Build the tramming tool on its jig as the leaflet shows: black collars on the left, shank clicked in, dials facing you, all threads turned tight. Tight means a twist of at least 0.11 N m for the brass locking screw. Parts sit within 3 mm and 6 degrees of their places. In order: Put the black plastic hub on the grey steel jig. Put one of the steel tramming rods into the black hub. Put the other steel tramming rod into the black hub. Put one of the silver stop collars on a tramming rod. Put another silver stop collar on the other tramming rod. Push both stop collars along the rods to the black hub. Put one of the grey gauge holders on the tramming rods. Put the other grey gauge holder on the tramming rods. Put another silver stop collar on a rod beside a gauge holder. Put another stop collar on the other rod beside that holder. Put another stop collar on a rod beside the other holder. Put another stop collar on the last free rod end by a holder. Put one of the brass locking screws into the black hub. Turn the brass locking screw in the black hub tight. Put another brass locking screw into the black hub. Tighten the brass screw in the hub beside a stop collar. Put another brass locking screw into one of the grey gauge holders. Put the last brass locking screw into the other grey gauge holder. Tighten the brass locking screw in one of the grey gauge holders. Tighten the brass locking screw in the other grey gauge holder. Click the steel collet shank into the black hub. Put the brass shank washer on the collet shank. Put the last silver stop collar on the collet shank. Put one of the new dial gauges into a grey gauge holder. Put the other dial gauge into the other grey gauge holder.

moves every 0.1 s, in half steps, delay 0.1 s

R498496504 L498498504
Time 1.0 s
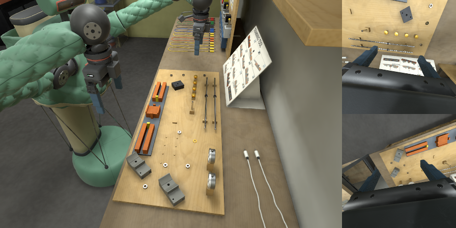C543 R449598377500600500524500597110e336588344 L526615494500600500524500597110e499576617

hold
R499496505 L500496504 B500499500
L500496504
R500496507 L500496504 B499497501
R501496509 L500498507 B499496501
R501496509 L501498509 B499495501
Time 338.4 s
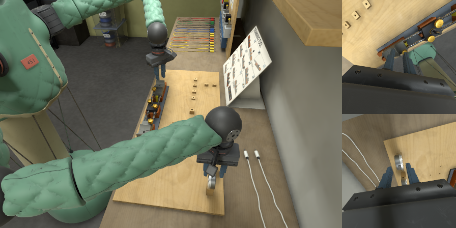C543 R525646343500600500401500514037e405592300 L479641474500600501420500440023e450564595

R496494504
hold
L498498500
hold
hold
R499516506
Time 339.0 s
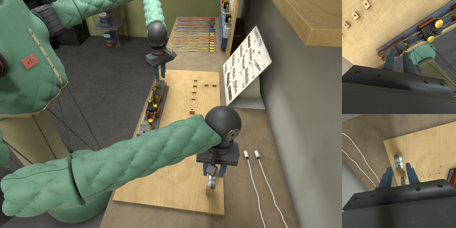C543 R525646343500600500401500514037e405592300 L479641473500600501420500440023e450564595

R499536508
R499546508
R500540504
R498524502e513510513
hold
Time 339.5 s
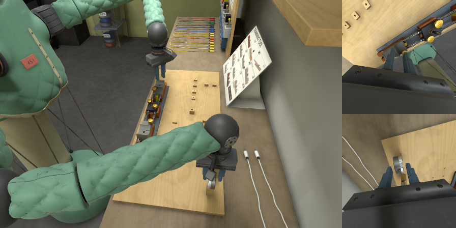C543 R525655344500600500401500514037e405596301 L479641473500600501420500440023e450564595

hold
hold
hold
L498498502
R498498502500500500472
hold
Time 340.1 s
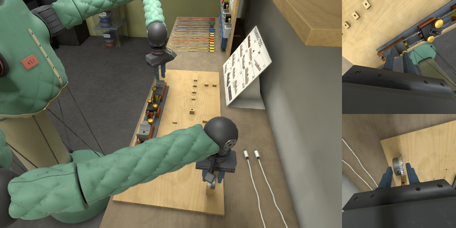C543 R525656344500600500401500514037e405595300 L479641473500600501420500440023e450564595

hold
hold
hold
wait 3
R498470502
R498442502
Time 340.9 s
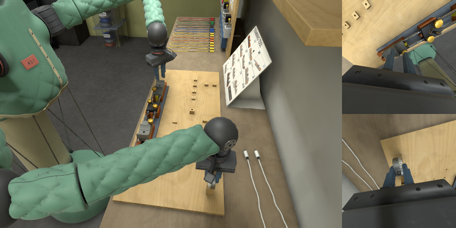C543 R525655344500600500401500514020e405595300 L479641473500600501420500440023e450564595

R496422504
R489426511
R459448540
R426470573
R402486593
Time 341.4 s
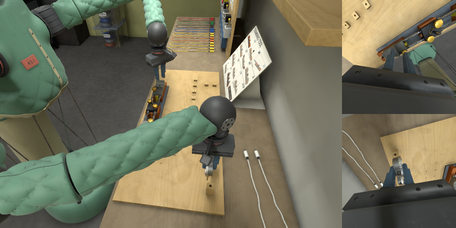C543 R518641351501600500401501514020e402590297 L479641474500600501420500440023e450564595

R395486602
R393488604e487504491
R393490608e496500496
R395490604
R391492606
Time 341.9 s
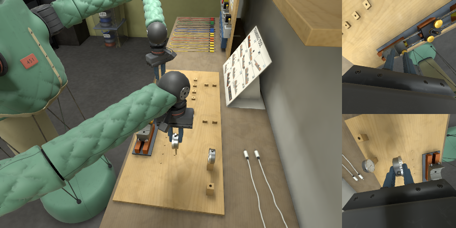C543 R491639377501600500401501514020e396590293 L479642474500600501420500440023e450565595

R393486606
R393490604500502500500
R408492591e524500518
R424496575e524502518
R452514549e519508514
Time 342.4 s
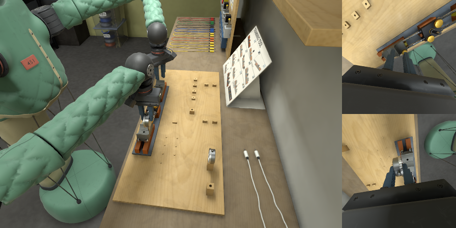C543 R467637400501600499401501515020e398589295 L479641474500600500420500440023e450564594

R474532524
R493524507
hold
hold
R496496502
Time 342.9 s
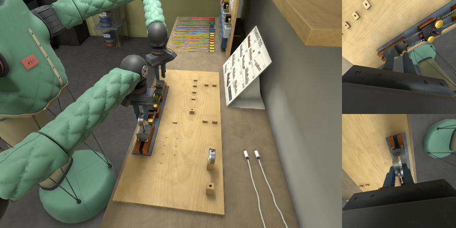C543 R464642403501600500401501515020e399591295 L479641474500600501420500440023e450564595

hold
hold
hold
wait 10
R498498500
R496500502
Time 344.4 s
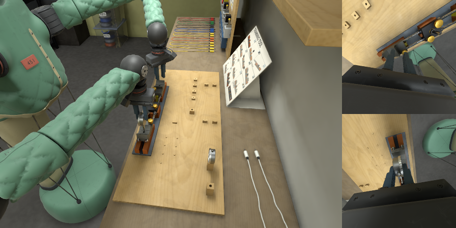C543 R464642403501600500401501515020e399591295 L479641474500600500420500440023e450564595

R496504502
R496508502
R496510500
R496508500
R498508502
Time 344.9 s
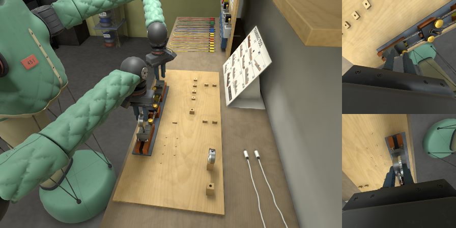C543 R464644403501600500401501515020e399593295 L479641474500600500420500440023e450564595

R498508502
R498508502
R498508500
R498508500
R498508500
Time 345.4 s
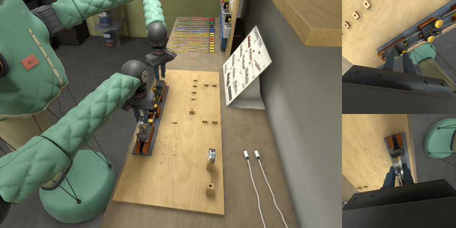C543 R464647403501600500401501515020e399594295 L479641474500600500420500440023e450564595

R498508500
R498508500
R498508502
R498508502
R498508500
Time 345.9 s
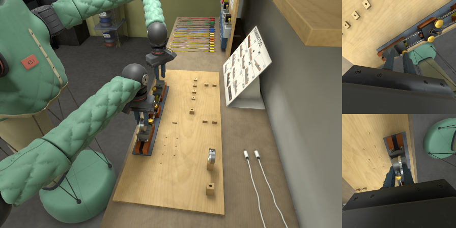C543 R464650404501600500401501515020e399596295 L479641474500600500420500440023e450564595

R498508500
R498508500
R498506502
hold
R498496500
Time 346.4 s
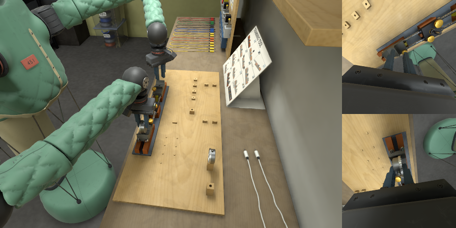C543 R464652403501600500401501515020e399597295 L479641474500600500420500440023e450564595

hold
hold
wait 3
R500496502
R502496502
hold
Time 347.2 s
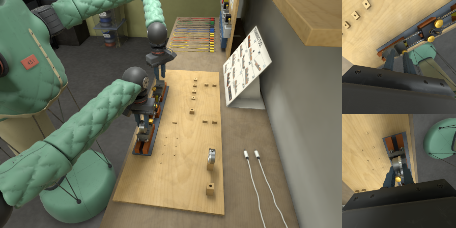C543 R464652403501600500401501515020e399597296 L479641474500600500420500440023e450564595

hold
hold
R498498500500500500512
hold
hold
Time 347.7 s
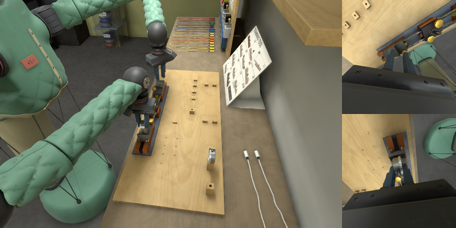C543 R465652403500600500401500515032e399597296 L479641474500600500420500440023e450564595

hold
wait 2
R498472502 L503498536500492500500
R500448500500498500500 L509496574500484500500
R506436499500492498500 L515496617500470500500e443512583
R517444492500480500500 L516496639500456500500e428516597
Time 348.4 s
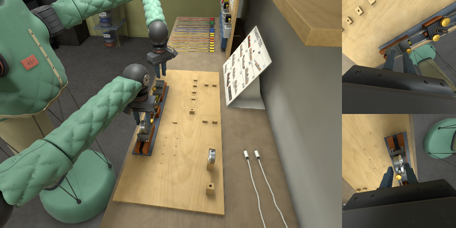C543 R465646403500600500401500514032e399594295 L481641483500600501425500434023e443566605

R550464475500454500500 L519496649500440500500e419518600
R577488459500428500500 L519500645500430500500e420518588
R582502454498412500500 L520498637500428500500
R572502457498406500503 L520496633502430500500
R563502462500402500500e519500514 L518496637502436500500e424524565
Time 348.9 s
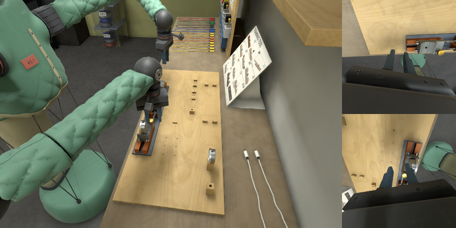C543 R480641395500600500408500460032e401592297 L486641520500600500472500404023e420571630

R555500467500400498500e517498514 L517496639502444498500e425522557
R551498469500398498500e519500512 L513496625502458498500e438516544
R550498471500398498500e522504516 L511496603502472500500e455514530
R548500472500400498500e524502520 L508494564500484500500
R547502470500400498500 L505496530
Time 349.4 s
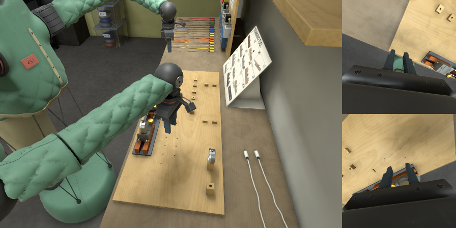C543 R495641388500600500473500404035e404591299 L490641551500600500511500401023e402575642

R547502470500398500500
R547500470500398500500
R550498471500398498500
R555498469500400498500
R563498464500400498500e535496531
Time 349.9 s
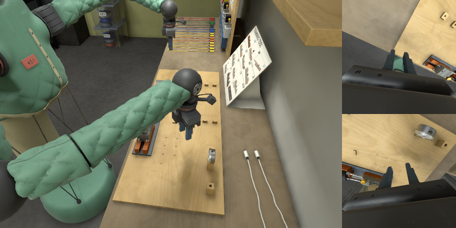C543 R508642380500600500559500419035e408591303 L491641553500600500513500401023e401575643

R574500457500402500500
R580502455500410500500
R569514460500432500500
R551522467500454498500
R524516480500478498500
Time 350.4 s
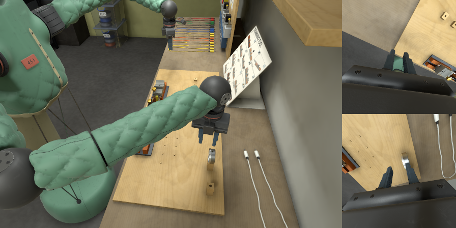C543 R527644371499600500598501480035e415591310 L491641553500600500513500401023e401575643

R507504491
R498496498500498498500
hold
hold
L498498498
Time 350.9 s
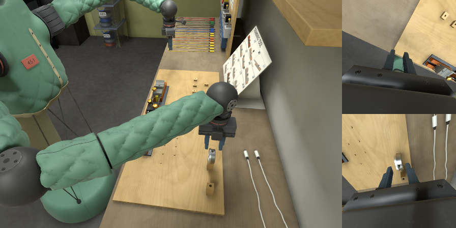C543 R529646369500600500599500487035e416591310 L491641553500600500513500401023e401575643

hold
hold
R498498498
R498498496 L496494496
hold
L498496496
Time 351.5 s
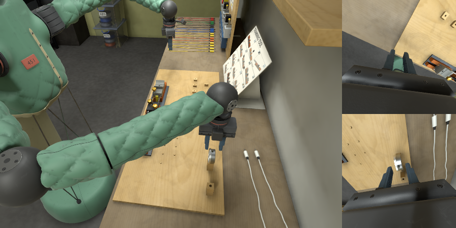C543 R529646369500600500599500487035e416591310 L491641553500600500513500401023e401575643

hold
hold
R496516496500502500500
R493534495
R493546495
R496540496
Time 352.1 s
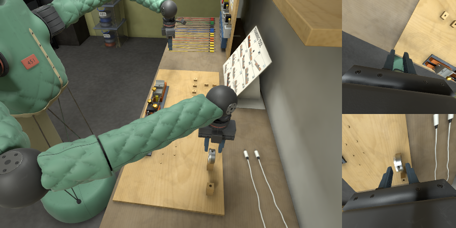C543 R529651368500600500599500486035e415594310 L491641553500600500513500401023e401575643

R496526498
hold
hold
R498496498
R498498498500500500474
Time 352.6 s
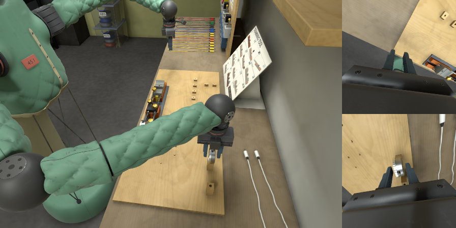C543 R529656368500600500599500486035e415596310 L491641553500600500513500401023e401575643

R498498498
hold
hold
hold
hold
R498472498
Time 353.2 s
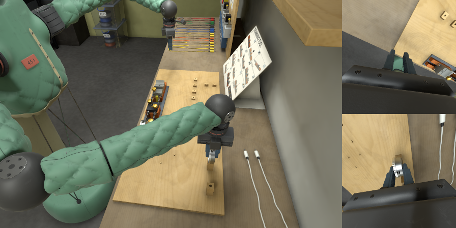C543 R529656368500600500599500486020e415596310 L491641553500600500513500401023e401575643

R498444498
R498426500
R491426511
R474448549
R458474590
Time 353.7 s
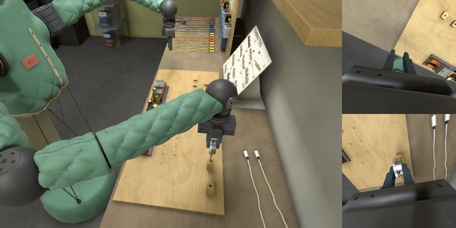C543 R526641374500600500599500486020e415590310 L491641553500600500513500401023e401575643

R447492619e529498530
R442492632 Le515494491
R438490632
R437488630
R437494630
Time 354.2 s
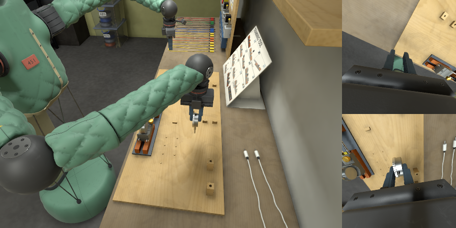C543 R512640405500600500599500486020e421588316 L491641553500600500513500401023e401575642

R440490632
R440490634
R438492634
R440492632
R438492632
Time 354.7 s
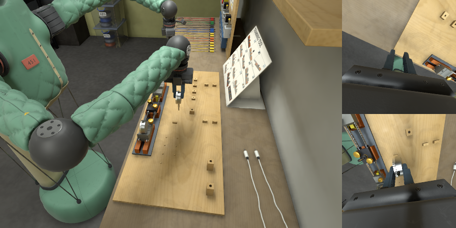C543 R497638440500600500599500486020e432588331 L491641553500600500513500401023e401575642

R439492628
R439490628502500500500
R438490632
R439490628
R446492613
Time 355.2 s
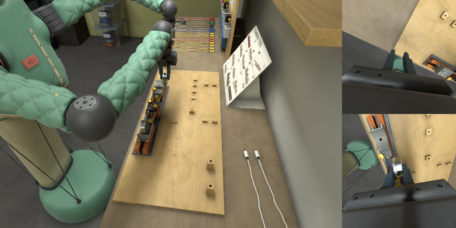C543 R482637473500600500599500486020e444588353 L491641553500600500513500401023e401575642

R458496588
R473514553
R486530523
R494524503
hold
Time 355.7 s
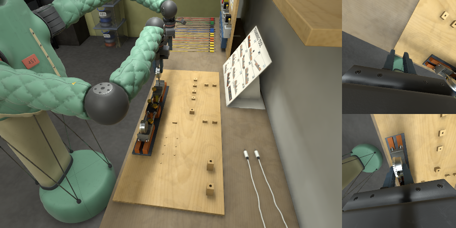C543 R476642487500600500599500486020e448591363 L491641552500600500513500401023e402575642

hold
hold
hold
hold
hold
